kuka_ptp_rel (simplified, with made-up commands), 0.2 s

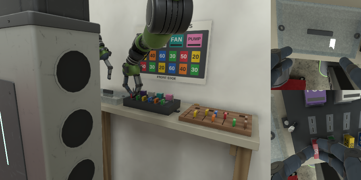R joints -42 10 75 27 -64 125, 411 117 917, 0 -11 -99, -2 -99 11, 2, tips 0 -10 143, 12 9 146, -12 9 146. L joints 27 -4 103 38 -112 72, 404 312 986, 4 1 -100, -1 -100 -1, 80, tips 0 49 145, 12 -48 147, -12 -48 147. Torso joints 834. Base. Camera -296 -344 1118, 83 52 -22, 54 -84 1

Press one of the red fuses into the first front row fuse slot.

R: PTP_REL {A1 0.04, A2 0.47, A3 -1.72, A4 0.33, A5 1.06, A6 -0.67}
R: GRIP(0.0)
R: SET_index({index_x 0.0, index_y -1.0, index_z -1.1})
L: PTP_REL {A1 -0.03, A2 0.14, A3 -0.18, A4 0.00, A5 0.02, A6 0.03}
L: GRIP(80.6)
